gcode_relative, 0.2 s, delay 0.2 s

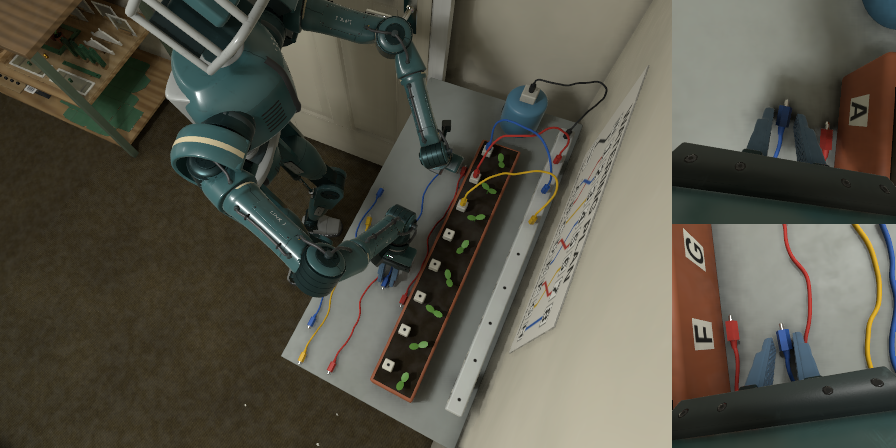R 411 -292 815, -11 -49 -87, -98 22 0, 23. L 525 96 815, 18 47 -86, 94 -34 1, 26. Base. Camera 506 -619 2026, -20 35 -92, 97 21 -13

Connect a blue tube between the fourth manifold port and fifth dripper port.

T1 G91 G1 X0.0 Y0.0 Z0.0 A0.0 B0.0 C0.0 S0.0
T2 G91 G1 X0.0 Y0.0 Z0.0 A0.0 B0.0 C0.0 S0.4
